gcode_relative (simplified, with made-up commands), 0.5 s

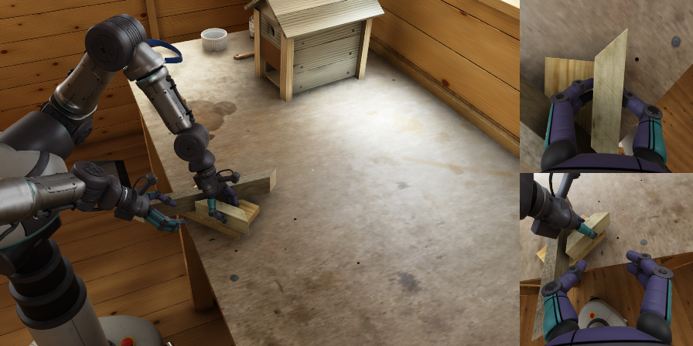R 322 94 114, 59 50 -63, 63 -77 -2, 42, tips 0 -27 96, 8 26 96, -8 26 97. L 380 192 40, 43 -10 -90, -11 -99 6, 19, tips 0 15 95, 8 -15 96, -8 -16 96. Camera 710 -410 735, -30 70 -65, 92 38 -1

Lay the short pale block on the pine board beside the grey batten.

T1 G91 G1 X0.0 Y0.0 Z0.0 A0.0 B0.0 C0.0 S42.3
T2 G91 G1 X0.4 Y-0.1 Z-1.3 A0.0 B0.0 C0.0 S29.5
T2 M100 (thumb) 0.0 23.7 8.4
T2 M100 (index) 0.0 -22.5 7.0
T2 M100 (middle) 0.0 -22.6 6.9
